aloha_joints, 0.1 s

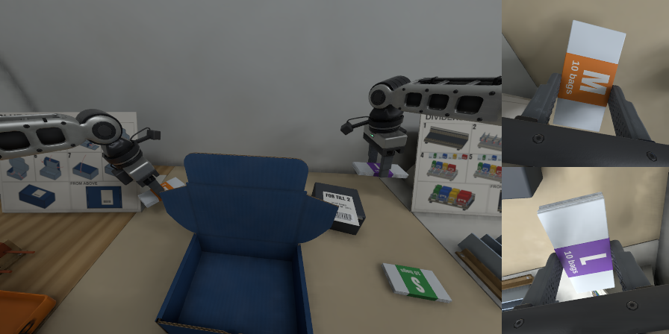R joints 113 36 -120 63 100 -91 -64, 557 -352 130, -1 -26 -96, 100 -8 1, 55. L joints 115 62 -118 102 100 -67 -1, 478 286 84, 20 -16 -97, -61 -79 0, 55. Torso joints 270. Base. Camera 129 4 403, 83 4 -55, 5 -100 0
[2.003, 1.076, -2.053, 1.786, 1.752, -1.174, -0.012, 0.50, 1.968, 0.627, -2.100, 1.101, 1.743, -1.584, -1.117, 0.50, 0.270, 0.000, 0.000, 0.000]

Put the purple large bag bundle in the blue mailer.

[2.022, 1.096, -2.002, 1.758, 1.849, -1.262, -0.334, 0.41, 2.059, 0.696, -2.125, 1.394, 1.767, -1.587, -0.935, 0.41, 0.269, 0.000, 0.000, 0.000]
